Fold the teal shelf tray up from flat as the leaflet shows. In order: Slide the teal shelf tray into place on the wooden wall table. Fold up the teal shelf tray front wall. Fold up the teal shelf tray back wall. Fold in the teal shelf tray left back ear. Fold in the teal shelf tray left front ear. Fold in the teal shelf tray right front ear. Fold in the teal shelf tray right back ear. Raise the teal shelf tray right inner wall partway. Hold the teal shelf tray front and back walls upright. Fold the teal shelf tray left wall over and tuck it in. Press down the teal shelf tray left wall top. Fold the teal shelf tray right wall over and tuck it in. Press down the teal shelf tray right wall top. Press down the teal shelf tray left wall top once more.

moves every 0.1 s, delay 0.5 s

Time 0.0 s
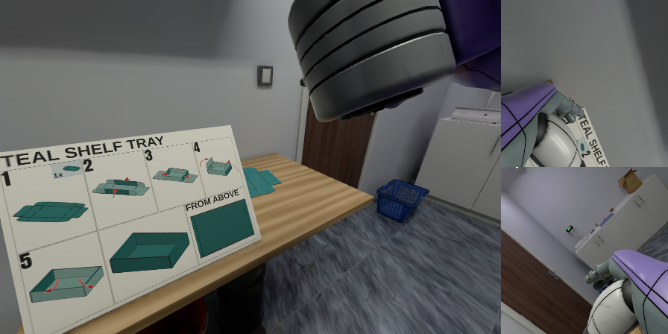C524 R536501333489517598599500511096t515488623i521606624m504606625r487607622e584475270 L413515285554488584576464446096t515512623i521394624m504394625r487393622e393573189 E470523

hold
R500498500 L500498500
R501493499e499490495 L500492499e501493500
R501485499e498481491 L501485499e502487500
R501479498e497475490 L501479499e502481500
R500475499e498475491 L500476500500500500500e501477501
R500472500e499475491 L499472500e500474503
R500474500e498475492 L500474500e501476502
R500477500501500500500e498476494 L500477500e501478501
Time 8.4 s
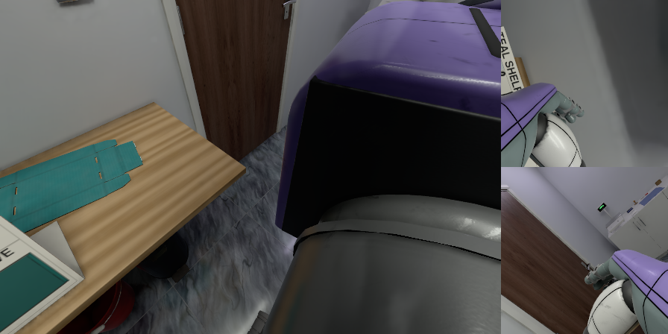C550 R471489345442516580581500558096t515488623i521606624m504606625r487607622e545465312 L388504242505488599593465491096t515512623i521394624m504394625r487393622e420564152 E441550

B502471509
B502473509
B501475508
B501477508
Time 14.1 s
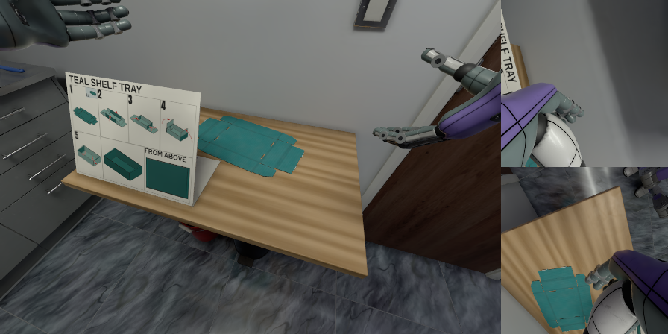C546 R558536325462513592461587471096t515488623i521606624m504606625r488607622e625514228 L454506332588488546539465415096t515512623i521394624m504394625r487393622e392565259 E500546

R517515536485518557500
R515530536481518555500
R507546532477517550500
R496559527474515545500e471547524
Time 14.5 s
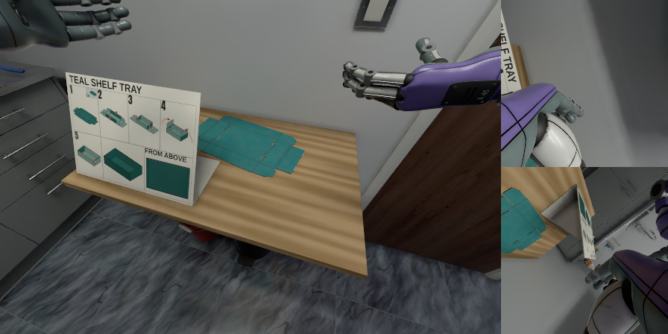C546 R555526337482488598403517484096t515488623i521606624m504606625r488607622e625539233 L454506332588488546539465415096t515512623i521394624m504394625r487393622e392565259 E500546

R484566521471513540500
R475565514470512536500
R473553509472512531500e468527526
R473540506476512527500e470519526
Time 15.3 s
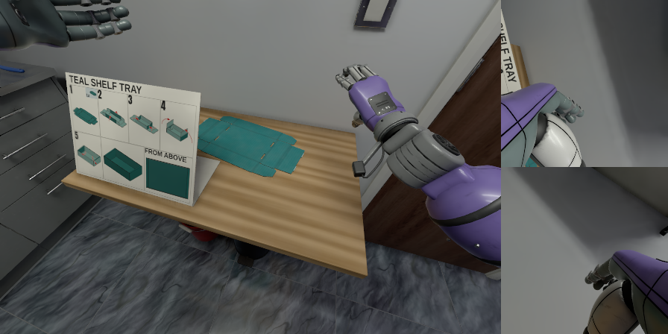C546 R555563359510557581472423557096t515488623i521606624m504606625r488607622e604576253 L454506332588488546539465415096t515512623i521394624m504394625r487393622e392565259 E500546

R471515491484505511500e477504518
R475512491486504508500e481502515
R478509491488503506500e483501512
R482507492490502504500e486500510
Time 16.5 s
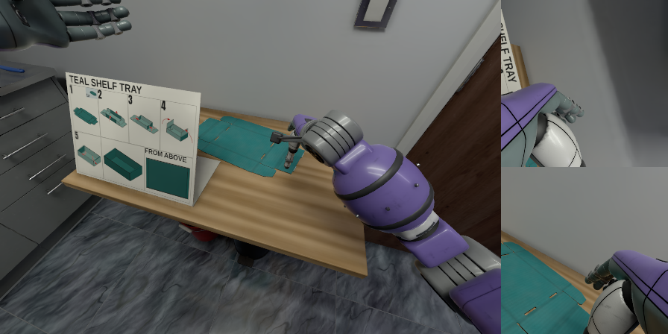C546 R526586352485594531520472594096t515488623i521606624m504606625r488607622e581582271 L454506332588488546539465415096t515512623i521394624m504394625r487393622e392565259 E500546

R493511513497500500500t500510503i500495502m500497501
R489515519495500501500t500501501i500499501m500498500r500498500
R487517522495500501500t500503501i500496501m500496500r500497500
R487517522495500501500t500503499i500495500m500496499r500495500
R488517521495500501500t500504500i500498500m500496500r500495500
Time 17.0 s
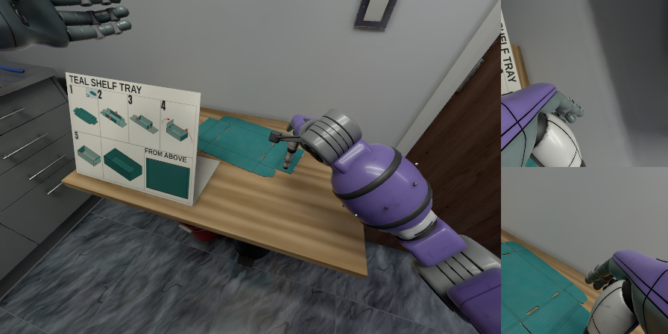C546 R525586352485594531520472594096t515488623i521606624m504606625r488607622e580582271 L454506332588488546539465415096t515512623i521394624m504394625r487393622e392565259 E500546

R488517521495500501500t500504500i500497499m500495500r500495500
R488517521495500501500t500503500i500499498m500495500r500495500
R487517521495500501500t500505500i500496498m500495500r500495500
R487517522495501501500i500500499m500495500r500495500
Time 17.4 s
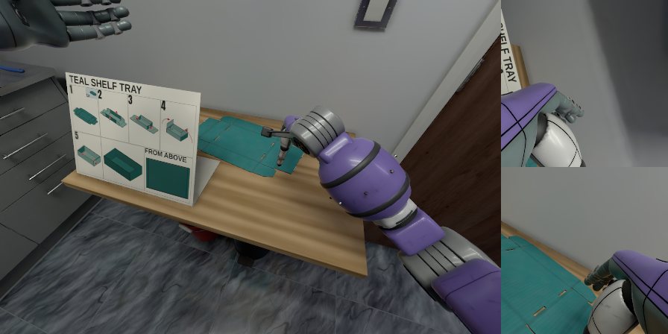C546 R521593360484596524520479596093t515492624i521599626m504603625r488602622e573582276 L454506332588488546539465415096t515512623i521394624m504394625r487393622e392565259 E500546

R488517521496501501500t500504500i500496500m500495500r500495500
R489517521496500501500t500504500m500495500r500496500
R490516519497500501500t500504500i500496500m500495500r500496500
R491515516498500501500t500509500i500496500m500497500r500498500
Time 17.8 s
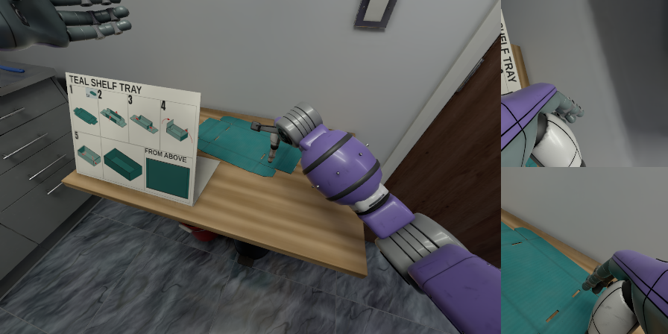C546 R516600368483597516520487597081t515498625i521593626m504597625r488595622e564579282 L454506332588488546539465415096t515512623i521394624m504394625r487393622e392565259 E500546

R493516512t501521499i500489500m500494500
R496514508500500500500t500502500i500499500m500499500
R498512504t500493500i500503500
R499510502
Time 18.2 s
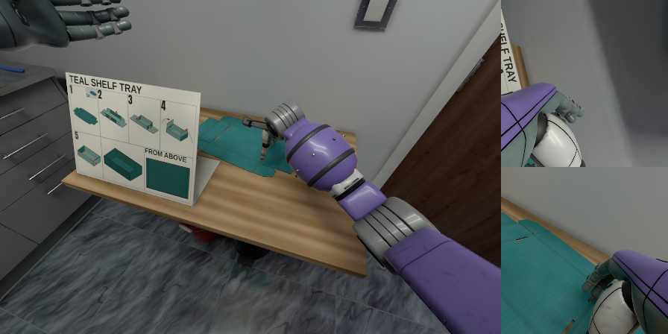C546 R510607377482598509521495598071t515504625i521589626m504590625r488590622e555575287 L454506332588488546539465415096t515512623i521394624m504394625r487393622e392565259 E500546

R500507501
R501507499t500497500
Rt500497500
Rt500496500
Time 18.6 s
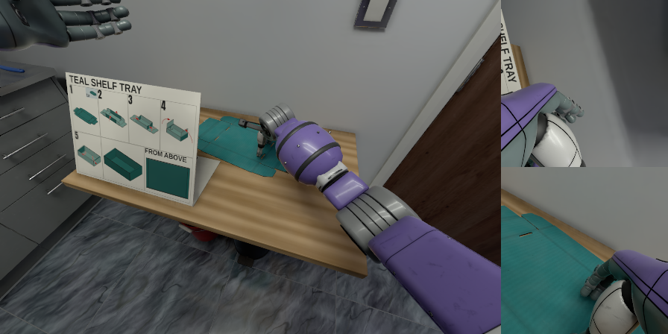C546 R508614381481598508521496598055t515515625i521584626m504586625r488588622e550573288 L454506332588488546539465415096t515512623i521394624m504394625r487393622e392565259 E500546

hold
R504506498
R510506495t499495500
R520506492e522509493
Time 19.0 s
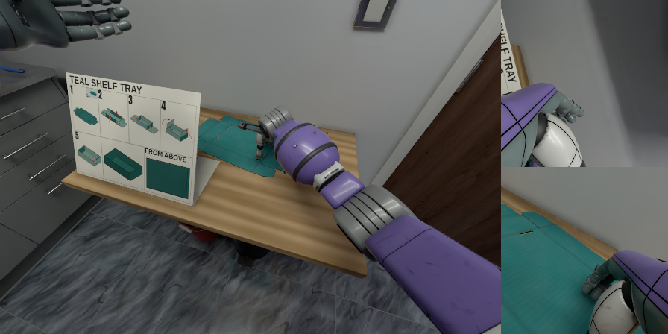C546 R508615382481598508520496598064t515508624i521587626m504587625r488588622e549573289 L454506332588488546539465415096t515512623i521394624m504394625r487393622e392565259 E500546

R529505488t496495500
R534505487t495496499
R534505487500499500500t494498499
R535505486500498499500t495500500
R535505485499498499500t497510501i500496500m500497500
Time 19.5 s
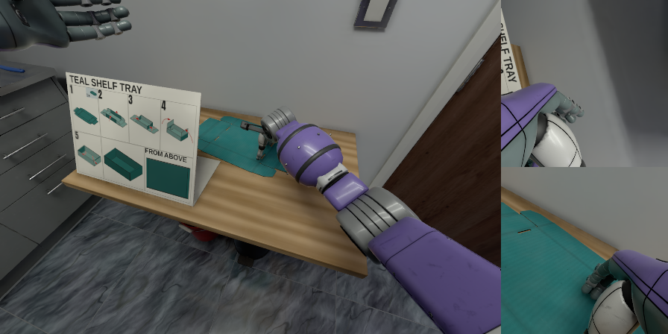C546 R511615381481598508521496598066t519506625i521587626m504587625r488588622e553574287 L454506332588488546539465415096t515512623i521394624m504394625r487393622e393565259 E500546

R536505484499498499500t498517500i500492500m500495500
R535505484500497499500t498516500i500492500
R536505483500496500500t497509499i500497500m500499500
R533505483500496500500t496499500i500502500
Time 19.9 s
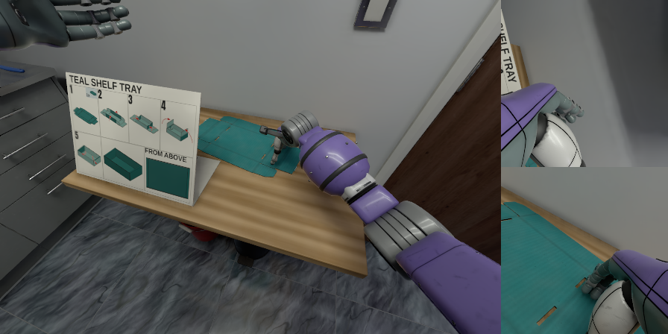C546 R524615376481598508520496598070t517503624i521587626m504588625r488588622e566578282 L454505332588488546539465415096t515512623i521394624m504394625r487393622e392565259 E500546

R533505481499495499500t496494500i500504500m499501500e532498480
R532505479499494499500t497492500i500504500m499502500
R532505478499493500500t497491501i500503500
R531504476499492500500i500502500
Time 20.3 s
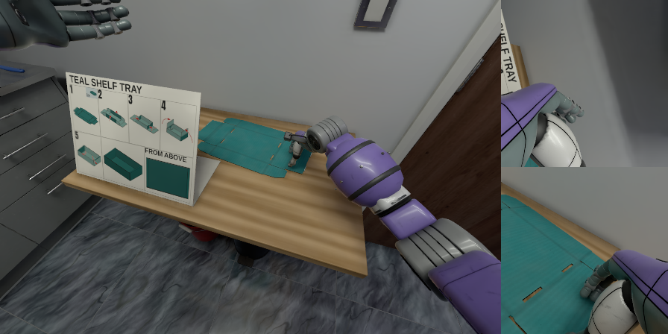C546 R538615370480598507516496599048t519519624i521580626m505584625r488588622e578580275 L454505332588488546539465415096t515512623i521394624m504394625r487393622e392565259 E500546

R528504474499491500500t496492501i500502500
R525505472499490499500t496494500i500501500m500499501r500498500
R522505471500488499500t495491499i500502499m500501500r500499500
R518505470500486500500t494490499i500502500
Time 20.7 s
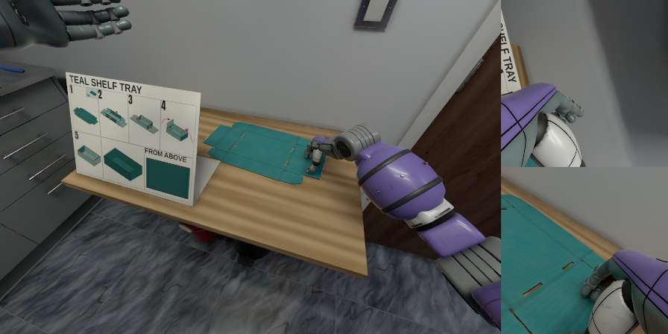C546 R551615362480598506508496600053t519516624i521584626m504585625r488588622e591579267 L454505332588488546539465415096t515512623i521394624m504394625r487393622e392565259 E500546

R514505468500485500500t494490499m500502500r500501500
R508505469499485500500t494491499
R504505472499486500500
R501505478500489500500t496494500
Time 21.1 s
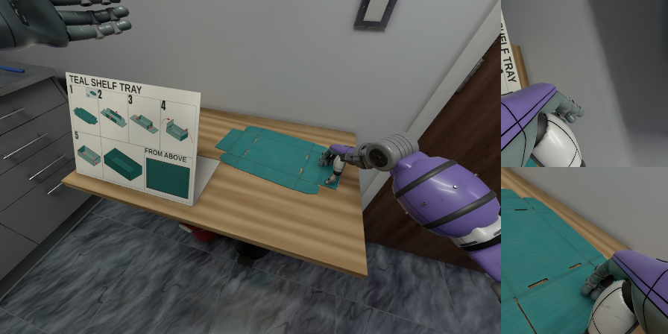C546 R561614351480598503494496600059t518511625i521586625m504586625r488587622e602576257 L454505332588488546539465415096t515512623i521394624m504394625r487393622e392565259 E500546

R500504485499492500500t501501501
Rt503504501m500496501
R500503497t503505501
R499504497t502503500m500495500
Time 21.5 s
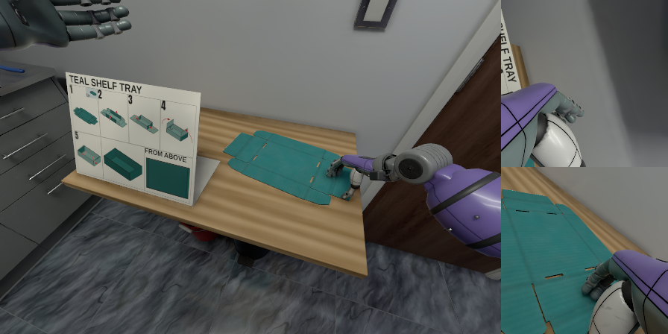C546 R565615339480598499473496596071t513503624i521588626m504590625r488588622e610570248 L454505332588488546539465415096t515512623i521394624m504394625r487393622e392565259 E500546

R499504497m500495500
R502504496m500494500
R506504494
R513503490
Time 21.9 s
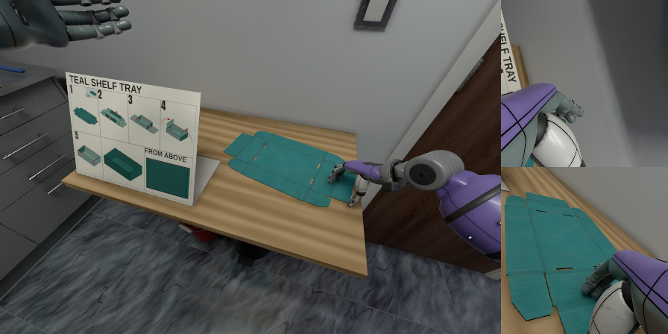C546 R565615336480598498467495594069t514504625i521588626m504590625r488588622e612569246 L454505332588488546539465415096t515512623i521394624m504394625r487393622e392565259 E500546

R519503487m500494501
R521504486
R520504487
R518504489m499496500
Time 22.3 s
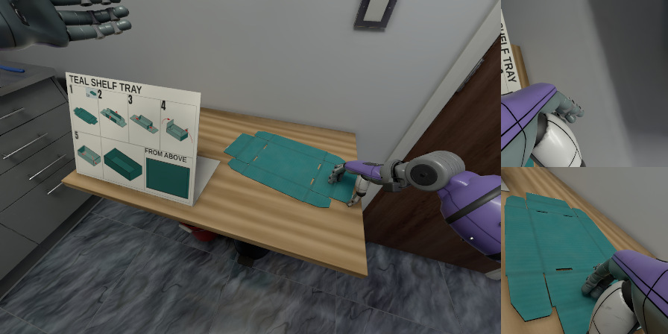C546 R566615335479598498467495594067t515506624i521588626m504589625r488588622e613568245 L454505332588488546539465415096t515512623i521394624m504394625r487393622e392565259 E500546

R513504491
R508503494m499499500
Rt499501500m499500500
R502503498m499500500
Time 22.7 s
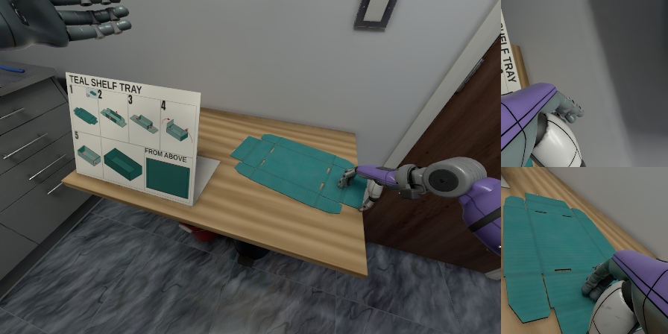C546 R574615331480598498467495594066t515506624i521588626m505586626r488588622e617564239 L454505332588488546539465415096t515512623i521394624m504394625r487393622e392565259 E500546

hold
Rm499501501
R498499504500499498500t500498500i500501500m498503501r500501500
R493490514502496495500
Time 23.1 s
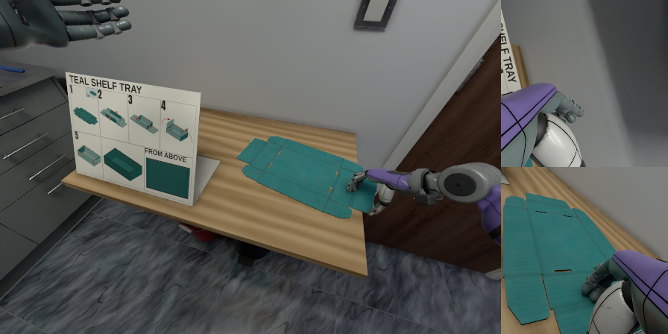C546 R577615329479598498467495594065t515506624i521588626m505585625r488588622e619561237 L454505332588488546539465415096t515512623i521394624m504394625r487393622e392565259 E500546

R488483524504494493500t500497500i500503500m499506500r500503500
R486482528506492492500m501503500
R483486533507491491500t500496500i500504500m501504500r500504500
R481493537508490490500
R479498542509489489500t500495500i500505500m500505500r500505500
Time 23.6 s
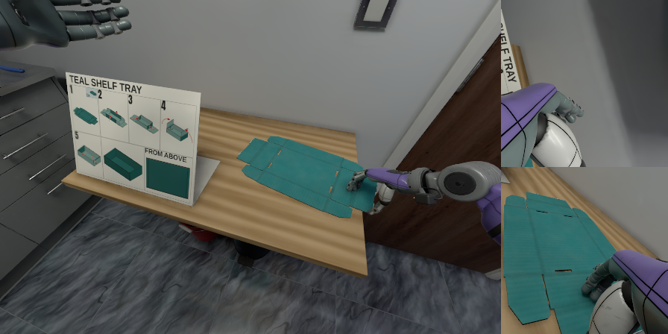C546 R576613331483598499464495593068t515505624i521588626m503588626r488589622e618562240 L454505332588488546539465415096t515512623i521394624m504394625r487393622e392565259 E500546

R478500543510488488500
R478500544510488488500t500495500i500505500m500505500r500505500
R478501544511488488500
R478501543511488488500t500496500i500504500m500505500r500505500
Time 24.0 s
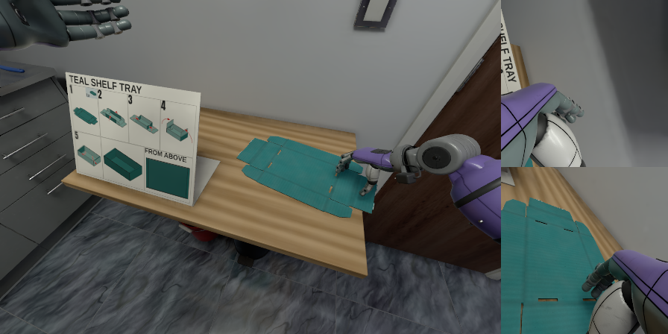C546 R570608345495600507452492587076t515501624i521592626m504592626r488593622e610567252 L454505332588488546539465415096t515512623i521394624m504394625r487393622e392565259 E500546

R478501543511488488500t500497500r500503500
R478501544510488488500t500496499i500504499m500505499r500505500
R479502543510488488500r500503500
R479503543510488488500t500496499i500504499m500504500r500504500
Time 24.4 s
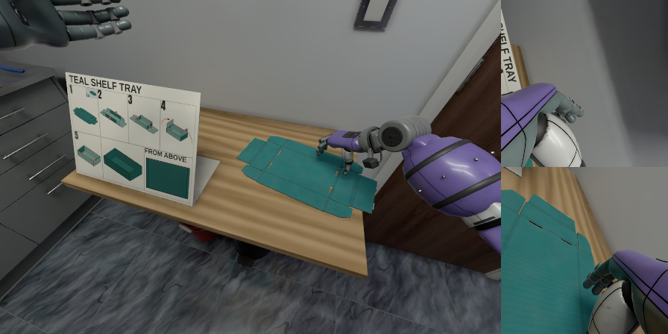C546 R561608364509597521436490576087t515496624i521598626m504598626r488598622e598570268 L454505332588488546539465415096t515512623i521394624m504394625r487393622e392565259 E500546

R481505540510489489500
R486508532508492491500
R494514518505496495500
R499518508
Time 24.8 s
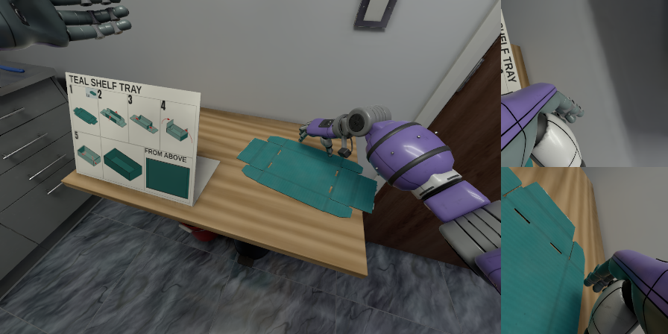C546 R552608383520591537422493562096t515491624i521603625m503603625r488604622e583568282 L454505332588488546539465415096t515512623i521394624m504394625r487393622e392565259 E500546

R501517502
R501511500
hold
R501502500
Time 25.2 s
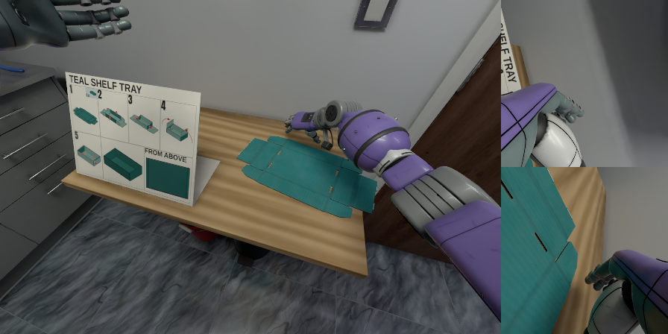C546 R546611396526583549414497551096t515488623i521605624m503606626r488606622e569563291 L454505332588488546539465415096t515512623i521394624m504394625r487393622e392565259 E500546

hold
hold
R498500498
R495500495500499500500
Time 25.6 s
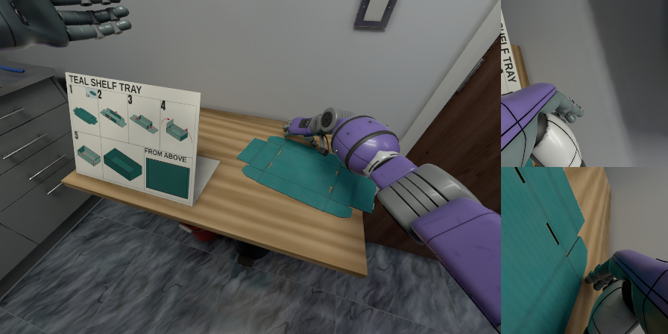C546 R546616397526583549414497551096t515488623i521605624m503606626r488606622e566564291 L454505332588488546539465415096t515512623i521394624m504394625r487393622e392565259 E500546

R492500493499497500500
R489500491499495500500
R483500487498492501500
R479501483497490501500
